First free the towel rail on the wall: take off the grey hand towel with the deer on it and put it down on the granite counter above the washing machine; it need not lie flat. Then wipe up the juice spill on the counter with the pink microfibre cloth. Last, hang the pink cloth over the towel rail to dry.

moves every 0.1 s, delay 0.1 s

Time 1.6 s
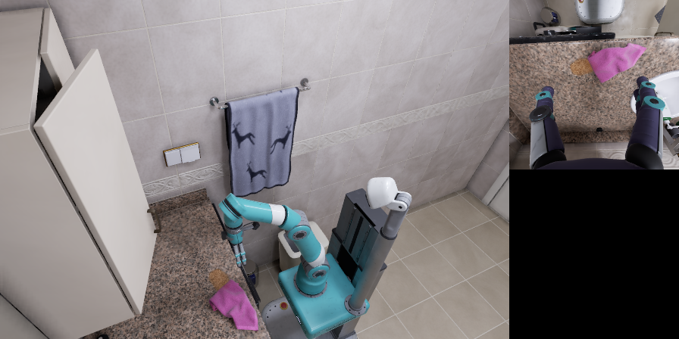C542 R486751420500600500540500408106t500437622i510562623m490562623e540731432

hold
R500498500
R500493500e500493500
R500487500e501485500
R500479500e500480500
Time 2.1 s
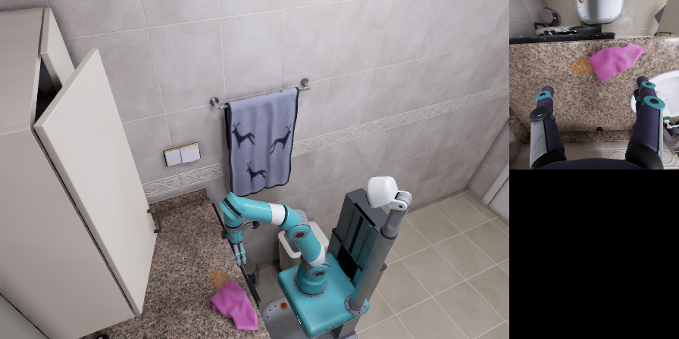C542 R486748420500600500540500408106t500437622i510562623m490562623e540729432

R500474500e497480499
R499471500e496478498
R499473500e498478498
R500476500e500477500
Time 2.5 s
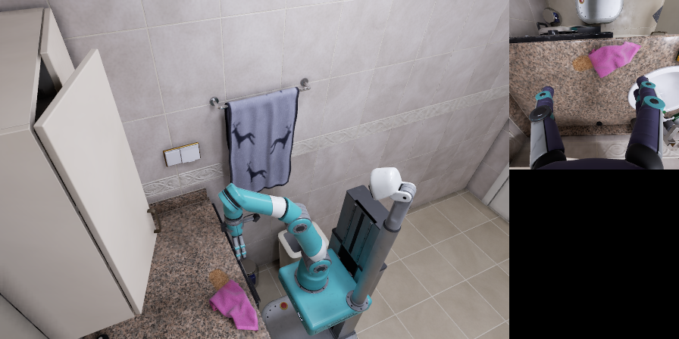C542 R486738419499600499540500408106t500437622i510562623m490562623e539719431

R500476500e499478498
R500475500e499478499
R500475500e500477500
R499475501e498478499
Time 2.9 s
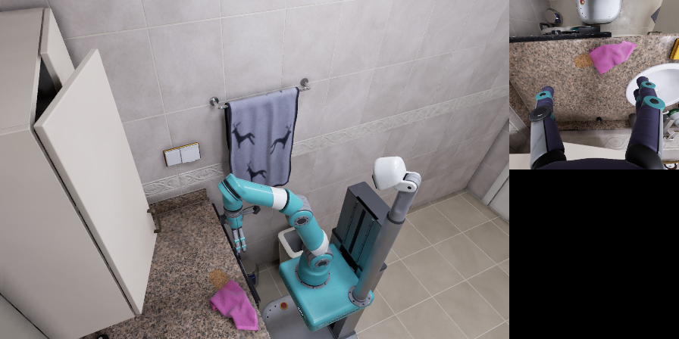C542 R487728419499600499540500408106t500437622i510562623m490562623e539709431

R499476501e500477500
R500476500e500477500
R500476500e500477500
R500479500e501477500
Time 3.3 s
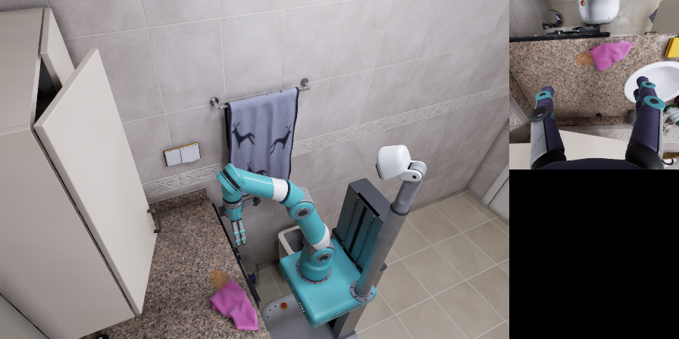C542 R486719420499600499540500408106t500437622i510562623m490562623e539702431

R499486500e502480501
R500493500e502489500
Re501497500
hold
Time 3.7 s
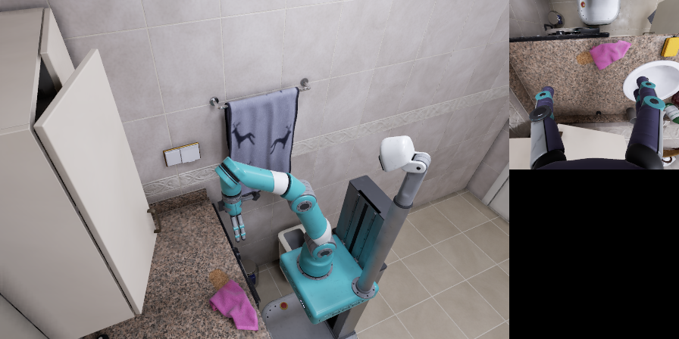C542 R486714420500600500540500408106t500437622i510562623m490562623e540694432

hold
hold
R503496508501503502500t500506500i500494500m500494500
R506492518502506505500t500512500i500488500m500488500
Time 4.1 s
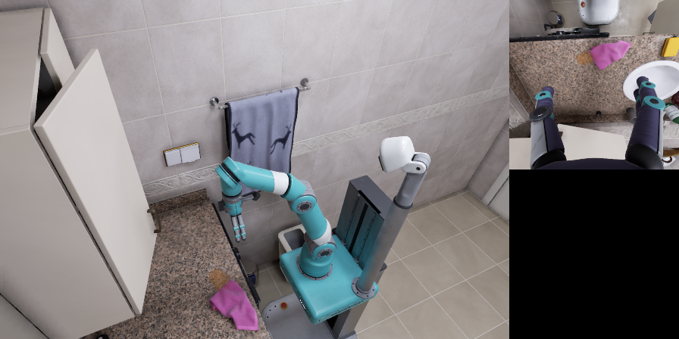C542 R486714420500600500540500408106t500437622i510562623m490562623e540694432

R510488529503509508500
R513485536504511510500t500510499i500490499m500490499
R514483539505513511500t500507499i500497499m500497499
R514482540505514511500t500505500i500496500m500496500
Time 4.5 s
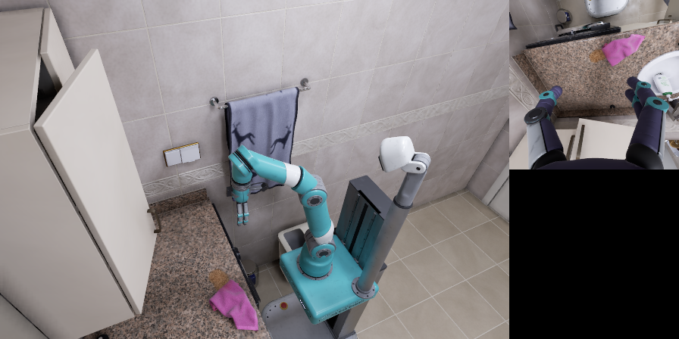C542 R491708434486599506524509403083t500451622i510548623m490548623e552691436

R514483540505515512500t500499501i500497500m500497500
R513484539505514512500t500511502i500485501m500485501
R513484538506514512500t500501500i500498500m500498500
R513484537506514511500t500510500i500492500m500492500
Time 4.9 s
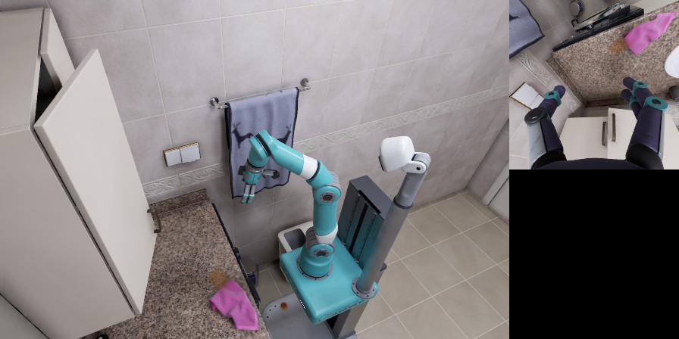C542 R496701451472595516502517402068t500457624i510540624m490540624e563689438

R513484536505515511500t500497498i500505499m500505499
R513484536505515512500t500497499
R512485536505514512500i500505500m500505500
R512485536506514512500
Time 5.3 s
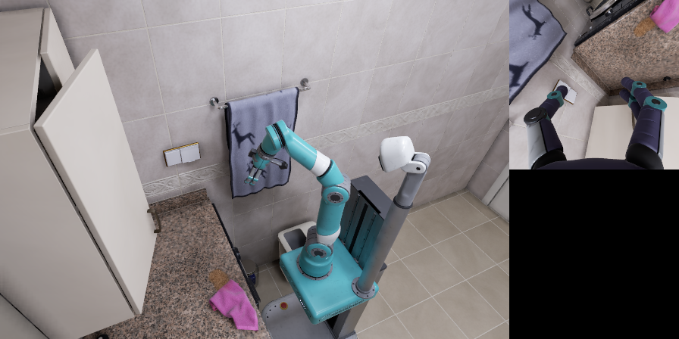C542 R501694466461588529478522405074t500455622i510544623m490544623e570689436

R512485536506514512500
R512485535505514511500
R512485535505515511500
R512485536505515512500
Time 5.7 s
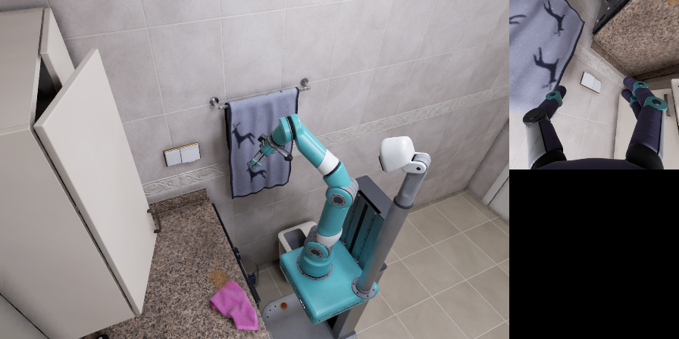C542 R506688481455578543456523413076t500454622i510545623m490545623e573690433

R512485536506514512500
R512485536506514512500
R511485537505515511500
R512485537505515511500
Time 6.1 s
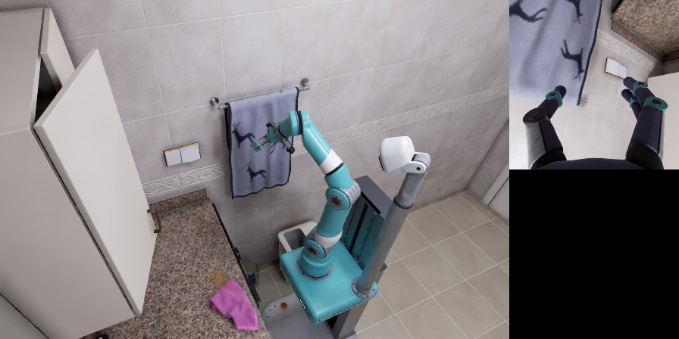C542 R511682496453567558436519426076t500454622i510545623m490545623e572690431

R512484538505514512500
R513484538506514512500
R512484539506515512500
R512484540505515512500
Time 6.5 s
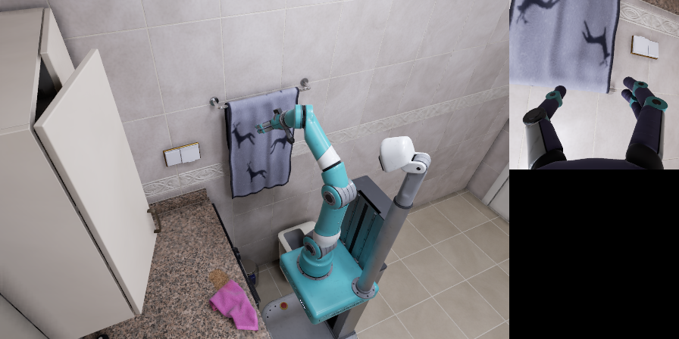C542 R516675512456555571419511442076t500454622i510545623m490545623e569689433

R512484539505514511500
R512485536505512510500
R509488528504509508500
R506491519503507505500
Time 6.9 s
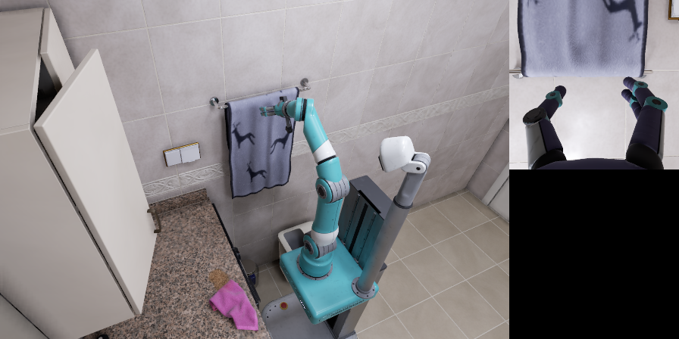C542 R521669527462545581410502457076t500454622i510545623m490545623e565689439

R503495511502504503500
R501498505
hold
hold
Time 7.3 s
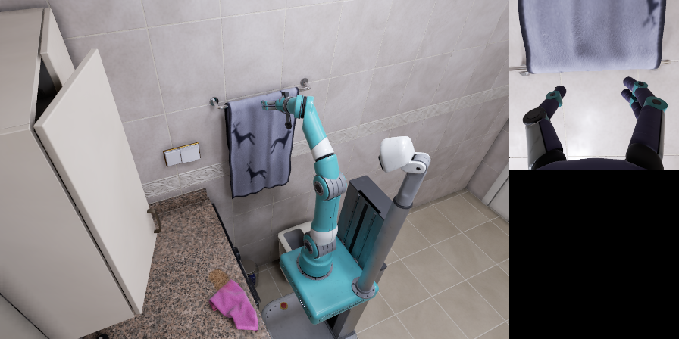C542 R522668530464542583408500460076t500454622i510545623m490545623e564689441

hold
R497504508
R493508518
R489512530
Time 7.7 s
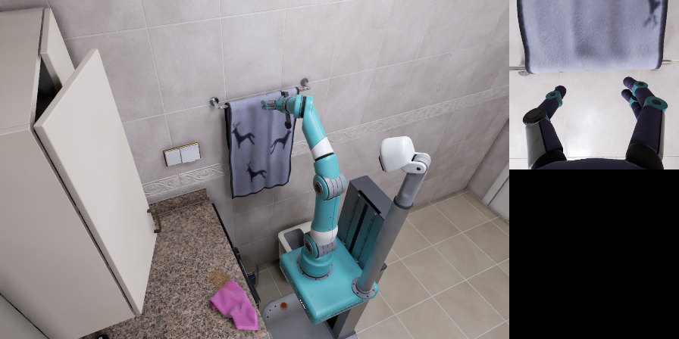C542 R521669533463542583408500460076t500454622i510545623m490545623e563690443

R487514537
R488515536
R489513530
R491509522
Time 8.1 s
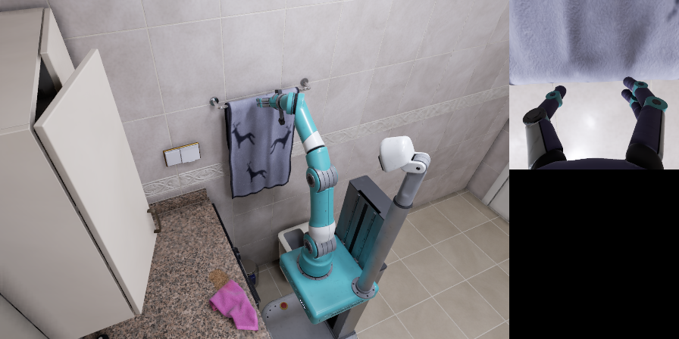C542 R516674546464543583408500460076t500454622i510545623m490545623e559691451

R493507516
R495506513
R495506511
R497504508
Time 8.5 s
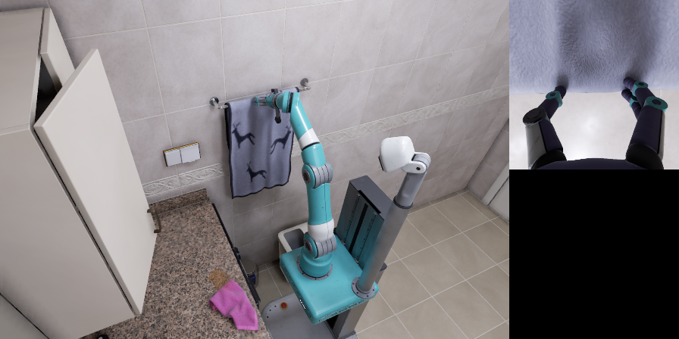C542 R514677552463542583409500460077t500454622i510545623m490545623e556693458

Rt500507500i500495500m500495500
hold
hold
Rt500504500i500494500m500494500
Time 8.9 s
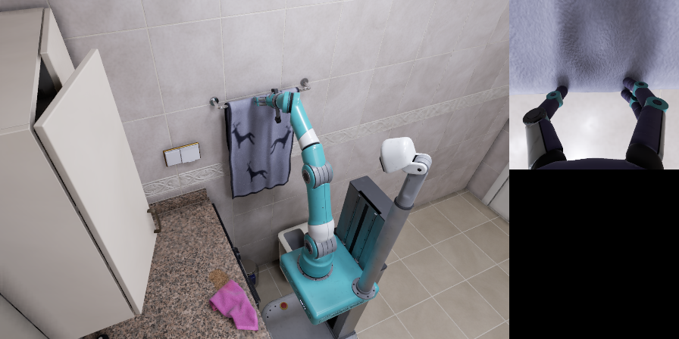C542 R513677552463542583409500459072t500457622i510544623m490544623e556693458

Ri500494500
Rt500498500m500494500
Ri500493501m500494501
Rm500494501
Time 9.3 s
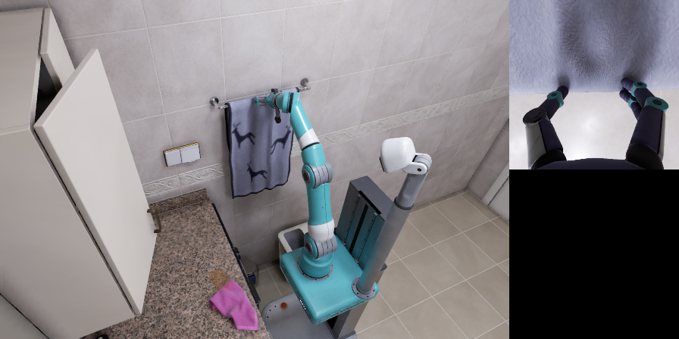C542 R513677552463542583409500459070t500457622i510541622m490541622e556693458

Ri500493501m500494501
hold
Rm500494500
hold
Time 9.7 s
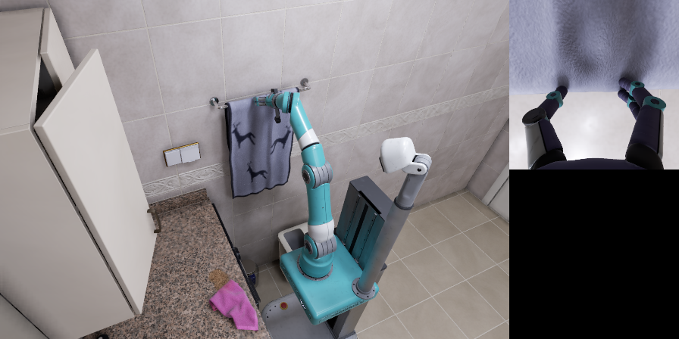C542 R513677552463542583409500459069t500456622i510539623m490539623e556693458

Ri500494500
Ri500499500m500494500
hold
Rm500494501
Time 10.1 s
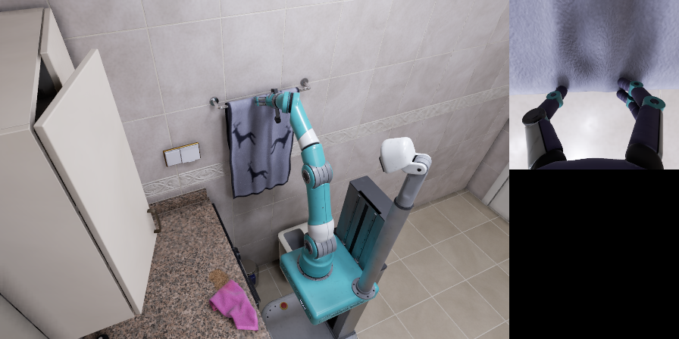C542 R513677552463542583409500459067t500456622i510538622m490537622e556693458

hold
hold
Ri500499501m500495500
Rt500510501i500494501
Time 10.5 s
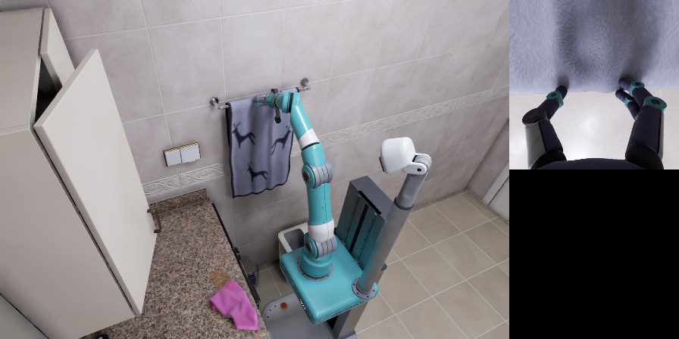C542 R513677552463542583409500459067t500456622i510539622m490536623e556693458

Rt500525498i500482499m500483498
Rt500539491i500471495m500473494
Rt500539487i500469493m500470492
Rt500533485i500471491m500471491
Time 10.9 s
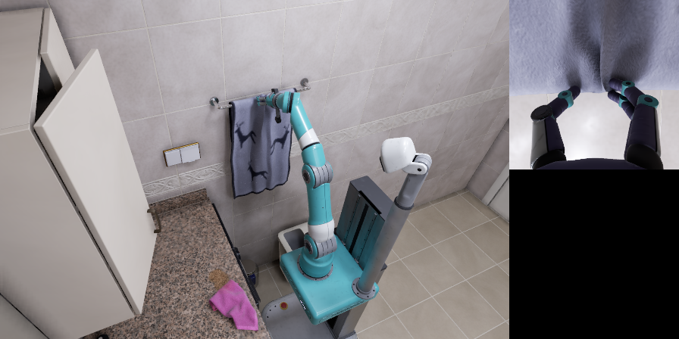C542 R514677553463542583409500460024t500481619i510521621m490520620e556693459

Rt500521490i500478493m500477493
Ri500481494
Rt500519491i500481493m500481493
Rt500520489i500480492m500480492
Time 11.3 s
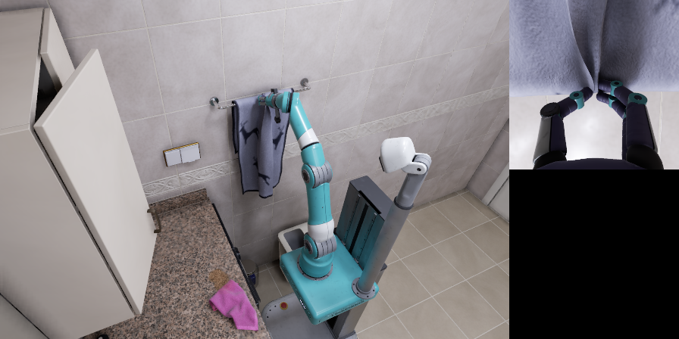C542 R513677553463542583409500460004t500491617i510510620m490508619e556693459

Rt500521488i500480491m500480491
R500497501500501500500t500522487i500479490m500480490
R503489495502501501500t500523486i500478489m500479489
R505480486504500502500
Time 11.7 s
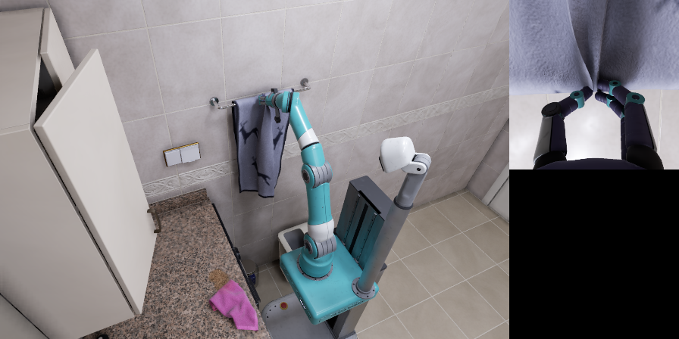C542 R514675553464541584408500460000t500494617i510509621m490498616e556693458

R506473477506499502500t500521486i500477488m500488494
R506468473507498503500i500476488
R504468473507497504500t500521486
R502466469509496505500m500490494
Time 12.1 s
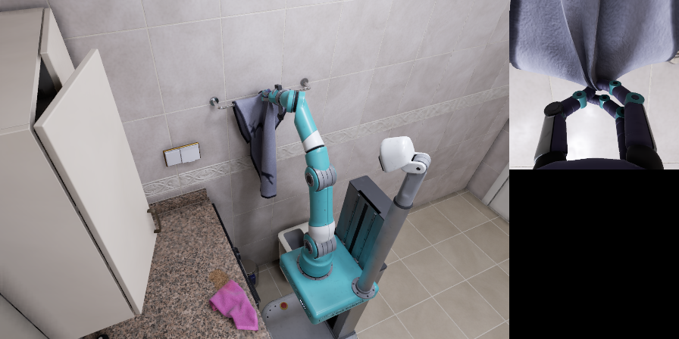C542 R516663543460532586409499458000t500494617i510509621m490496616e559691451

R499462462512495506500t500522486i500475487
R497460458513493507500t500522485m500490494
R495461458513492508500m500489494
R492463459513491508500t500523484i500474486m500489493
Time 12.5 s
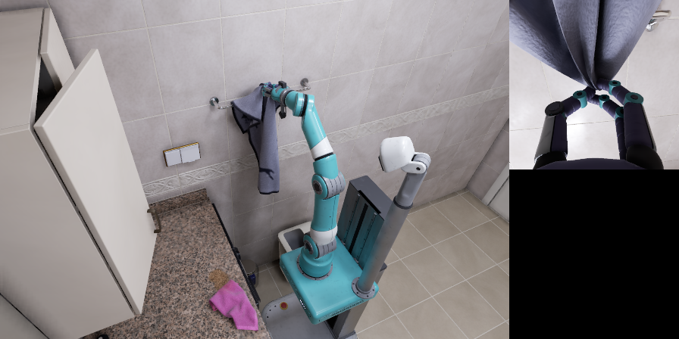C542 R514647527450513586413499450000t500495618i510510622m490496617e564689440

R488465457513490508500
R480470456512489507500
R472476458510488506500m500489493
R464485461507486505500
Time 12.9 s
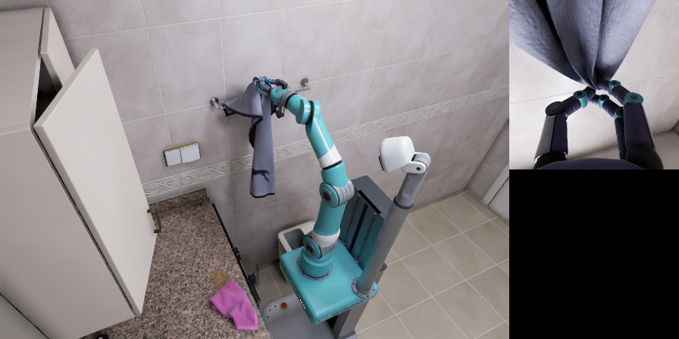C542 R507635509438493578422500438000t500495618i510510622m490495617e569689434

R458493464505485504500
R454501468503485502500
R450507471501484500500i500473485m500489492
R448510474500484499500
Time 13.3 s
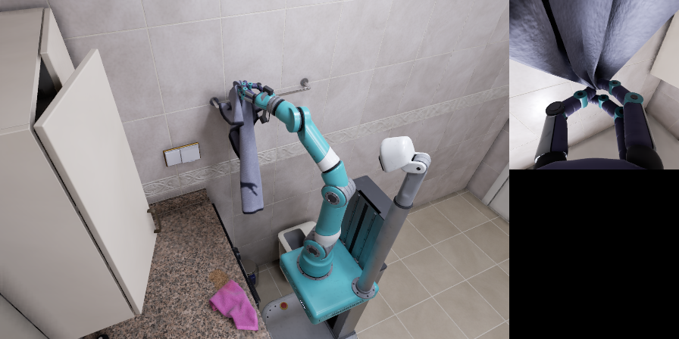C542 R491633497425488565434500425000t500495618i510510622m490495617e570689434

R448512476499485499500
R449513476499485499500m500489493
R448514477499486499500
R448517481500487498500
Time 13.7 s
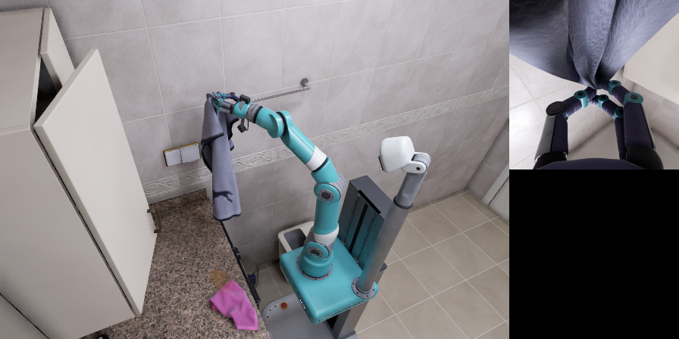C542 R470638486413489549451500413000t500496617i510510623m490495617e564689438

R447520484499488498500
R448523488499490497500
R449525491499492497500m500489493
R452527494499494497500
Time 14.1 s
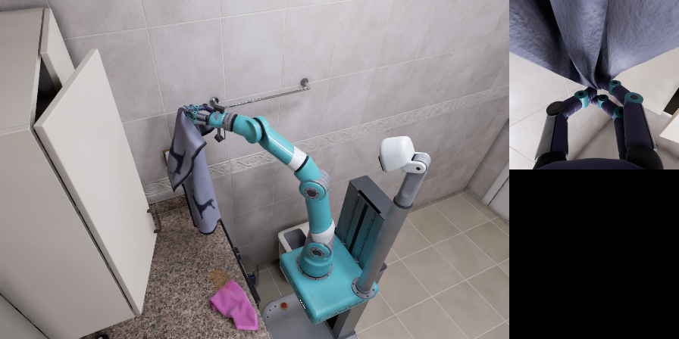C542 R446648479406494534466500406000t500497617i510511623m490494617e548692443

R455527497499495497500
R464523498499497497500i500471484
R474517499499498497500
R485510500t500521485
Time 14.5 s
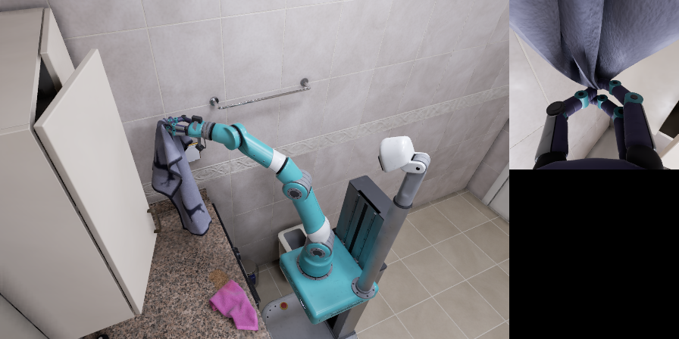C542 R432657478405498530470500405000t500497617i510511623m490493617e539695445

R494504500500499500500
hold
hold
R501499500
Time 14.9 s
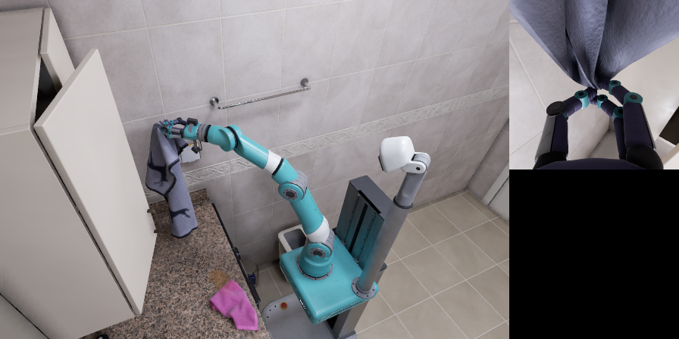C542 R429659478404499529471500404000t500497617i510511623m490493617e535696446

hold
hold
R501499500
hold
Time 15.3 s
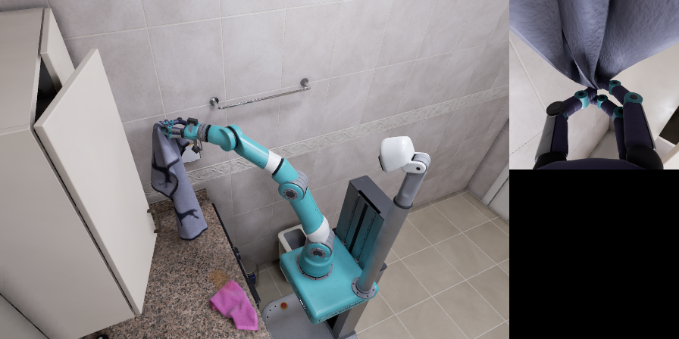C542 R429658478404499529471500404000t500497617i510511623m490493617e535696446

hold
hold
hold
hold
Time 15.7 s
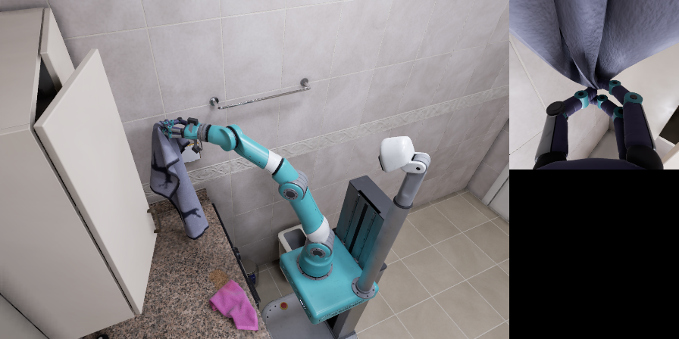C542 R429658478404499529471500404000t500497617i510511623m490493617e535696446

hold
Rt500522485
R499505500500500499500
R496515500499500497500
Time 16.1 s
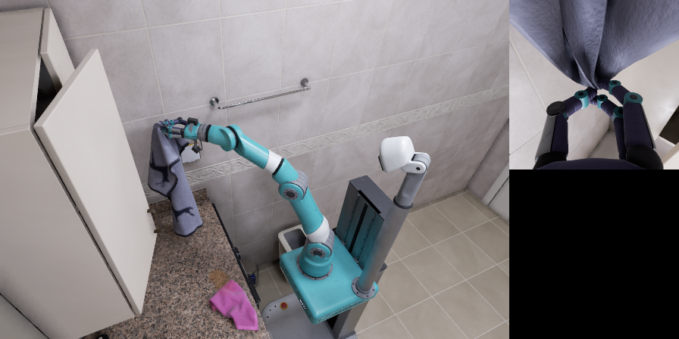C542 R429659478404500529471500404000t500497618i510511623m490493617e536696446

R493528500498500494500t500522484m500489492
R491540499498499491500i500470483
R489549499497499489500
R488553499497499488500
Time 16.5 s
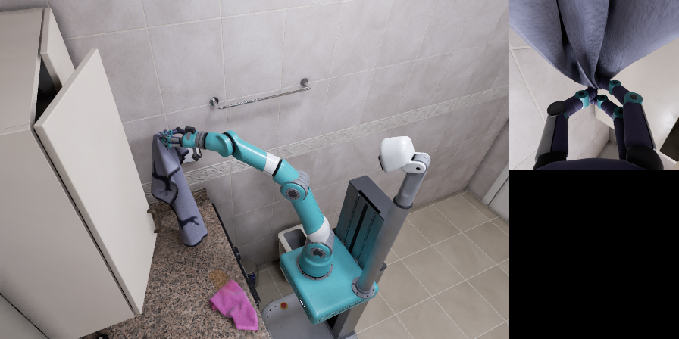C542 R426674478405511528472500404000t500497618i510511624m490493617e537695445

R487554499497499488500
R487555499496499488500
R488554499496499488500
R488554500497499488500
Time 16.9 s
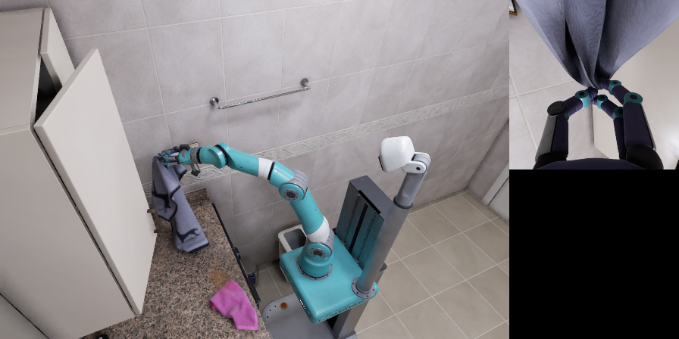C542 R421694478407526526473500404000t500498617i510511624m490493617e535696446

R490555500497500488500
R492556500497500488500
R494555500496500488500
R496555500496499488500
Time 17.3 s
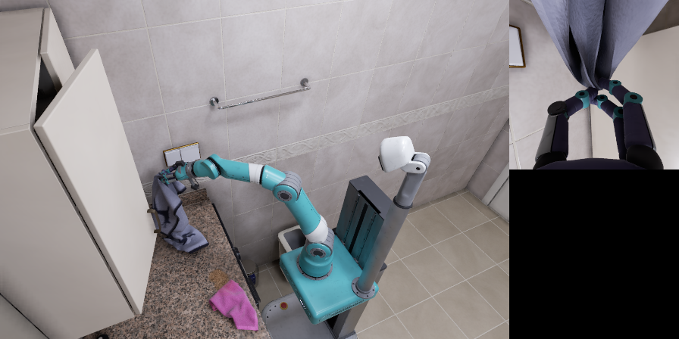C542 R417718477413542524473500404000t500498617i510512624m490493616e531699447

R498556501497500488500i500469482
R500556501497500488500m500489493
R502556501497500488500
R504556501497500488500
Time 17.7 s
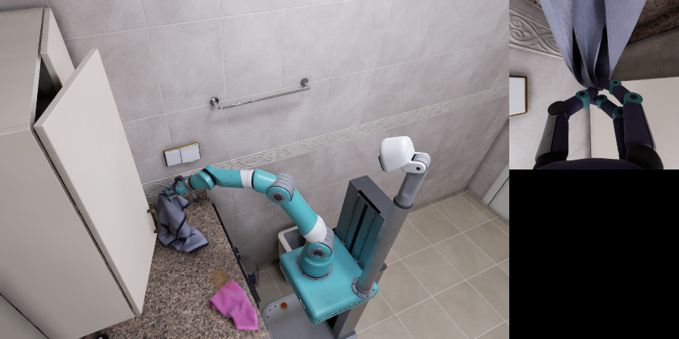C542 R417744478422559521474500404000t500498617i510512624m490493616e524703449

R505556501497500488500
R505556501497501488500
R505556502497501488500
R505556502497500489500
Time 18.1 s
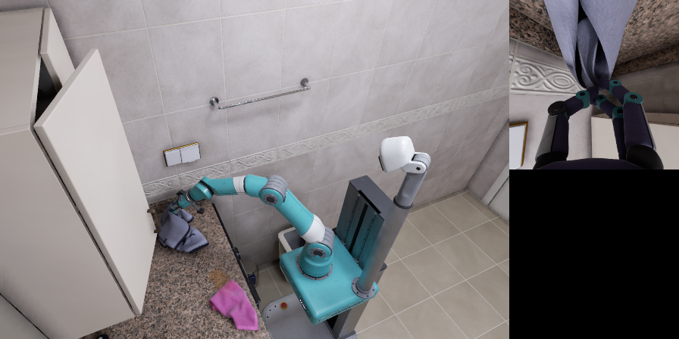C542 R419767478433572519473500404000t500499617i510512624m490492616e518708451

R505555501497500489500
R505551501497500489500
R504544501497501491500i500468482
R503533501498501493500
